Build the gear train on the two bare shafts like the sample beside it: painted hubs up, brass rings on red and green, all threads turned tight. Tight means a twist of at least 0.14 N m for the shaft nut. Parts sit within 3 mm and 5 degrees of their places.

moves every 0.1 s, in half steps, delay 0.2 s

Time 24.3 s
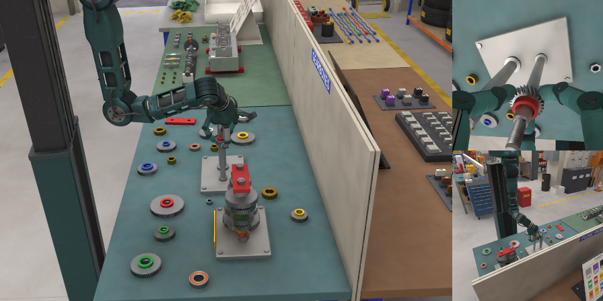C530 R490684590491595530430516430032t500476651i520512651m478513652e420645575

R502524499529500509500i493494497m511492495
R502528499519500506500i493494497m510493495
R501542498510500503500i496496498m510492495
R501562498504500501500i498497499m510492495
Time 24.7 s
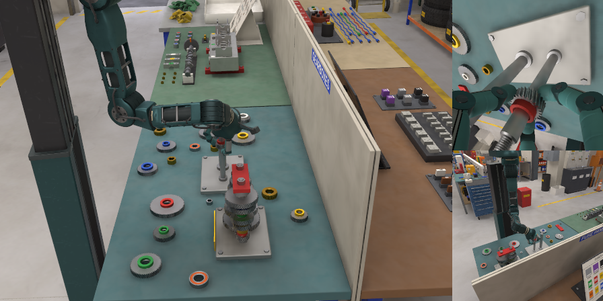C530 R490688591486585550429526435030t500476651i518510651m478512652e424644573

R502576499i498497499m510492495
R502580499i498497499m509492495
R501572498t500503499i499498499m506495497
R502552499t500501500i500499500m501499500
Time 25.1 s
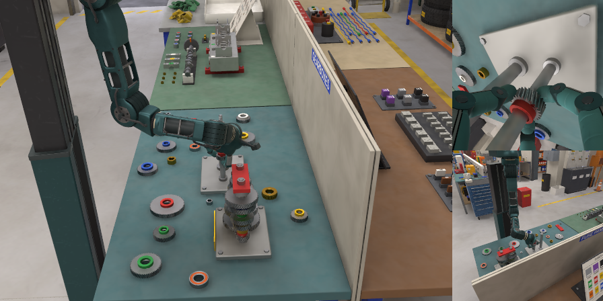C530 R490705591485584553429527436029t500476651i518510651m479512652e427644572

R502532499t500499500i501500500m499500500
R500514500t500498500i501501500m499500500
Rt500498500i502501500m499501500
R500500500t500497500i503502501m499501500
